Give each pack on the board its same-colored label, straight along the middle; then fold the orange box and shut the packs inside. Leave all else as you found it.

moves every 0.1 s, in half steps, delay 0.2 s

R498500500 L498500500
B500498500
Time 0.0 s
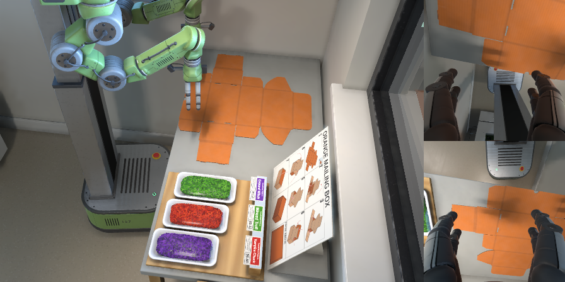C548 R483783562500600500497500600126t518426647i518574647m482574647r482426647e412748549 L481790638500600500503500400126t518574647i518426647m482426647r482574647e408749649

B500493499
B499485497
B498477495
B498470494
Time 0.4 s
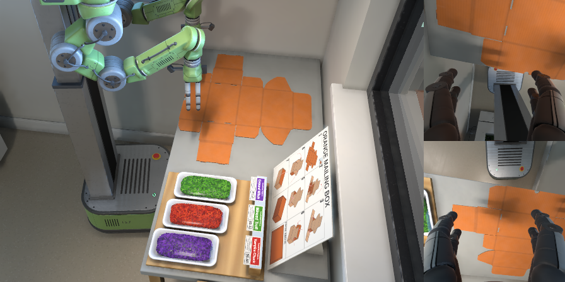C548 R483783560500600499497501600126t518426647i518574647m482574647r482426647e412748546 L481790636500600500503500400126t518574647i518426647m482426647r482574647e408749646

B498463493
B497456491
L500498498 B496450490
B496445489
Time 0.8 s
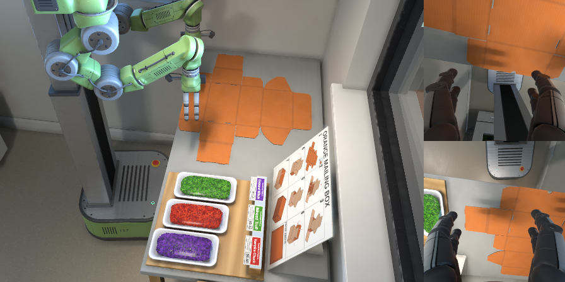C548 R481783542500600500499500600126t518426647i518574647m482574647r482426647e410748531 L482790618500600500501500400126t518574647i518426647m482426647r482574647e409749631

B496441489
B496437488
B496434487
B495432486
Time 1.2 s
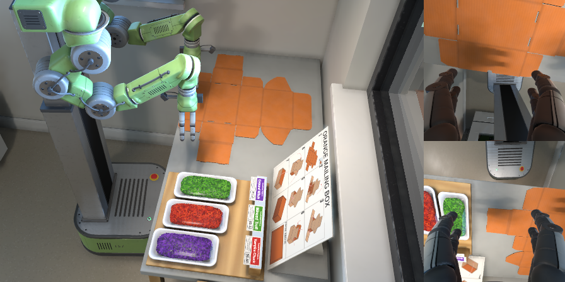C548 R478783516500600500502500600126t518426647i518574647m482574647r482426647e407748507 L481790592500600500498500400126t518574647i518426647m482426647r482574647e409749606

B495430486
R498498498 B495430487
B496431487
B495433487
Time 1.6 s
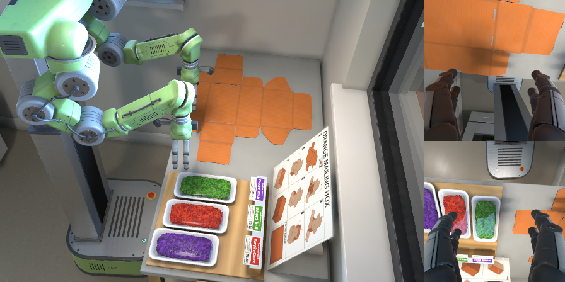C548 R474783484500600500506500600126t518426647i518574647m482574647r482426647e402748478 L480790559500600500494500400126t518574647i518426647m482426647r482574647e408749577

B495435487
B496438488
B496442488
B496446489
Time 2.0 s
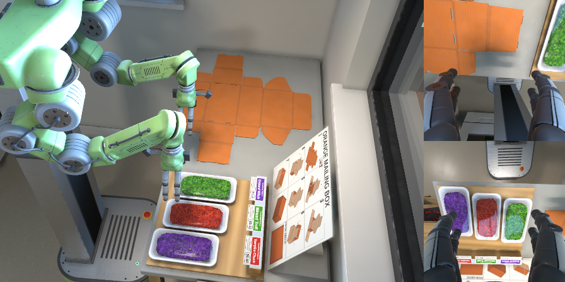C548 R468783453500600500510500600126t518426647i518574647m482574647r482426647e397748451 L477790529500600500490500400126t518574647i518426647m482426647r482574647e406749550

B497452490
B498458492
B498465493
B498472495
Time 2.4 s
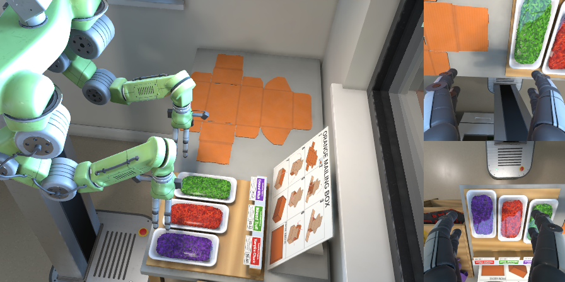C548 R463783431500600500513500599126t518426647i518574647m482574647r482426647e392748430 L474790506500600500487500401126t518574647i518426647m482426647r482574647e404749529

B498479496
B499487498
hold
hold
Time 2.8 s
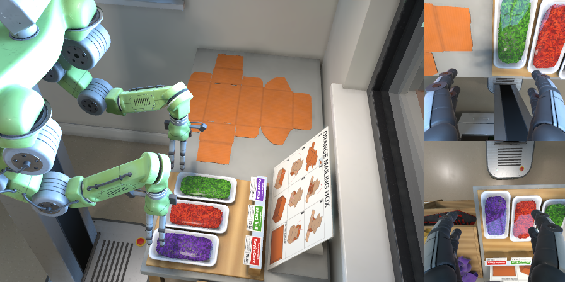C548 R461783421500600500514500599126t518426647i518574647m482574647r482426647e390748422 L473790496500600500486500401126t518574647i518426647m482426647r482574647e403749521

hold
hold
hold
hold
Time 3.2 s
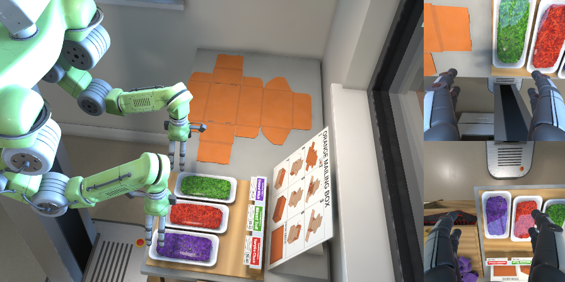C548 R461783421500600500514500599126t518426647i518574647m482574647r482426647e389748421 L473790497500600500486500401126t518574647i518426647m482426647r482574647e403749519

hold
R498500498
R499502494496498500500
R501506488492496499500
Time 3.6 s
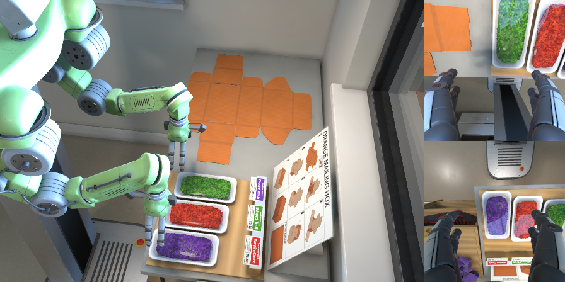C548 R461783421500600500514500599126t518426647i518574647m482574647r482426647e389748421 L473790496500600500486500401126t518574647i518426647m482426647r482574647e403749519

R500512480488492499500
R499514472484490499500
R501516464480488500500
R502518458474486500500
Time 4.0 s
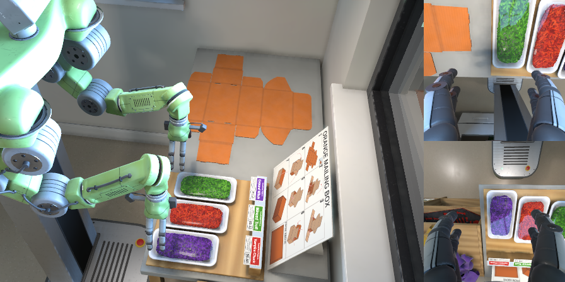C548 R461785417500600492509508599126t518426647i518574647m482574647r482426647e389749421 L473790496500600500486500401126t518574647i518426647m482426647r482574647e403749519

R504518451470482501500
R507518445466478501500
R508516439464476499500
R512512437460474500500
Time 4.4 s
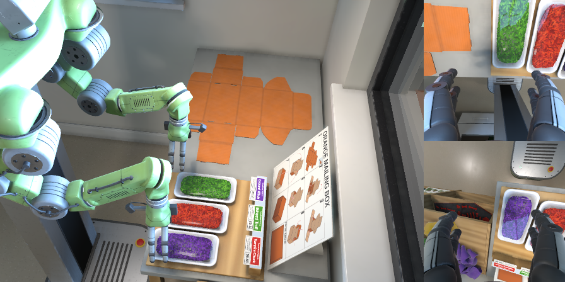C548 R462789406501596473496527596126t518426647i518574647m482574647r482426647e388752421 L473790496500600500486500401126t518574647i518426647m482426647r482574647e403749519

R516506434456470502500
R522500436450466505500
R528492437448462505500
R535486443444460503500
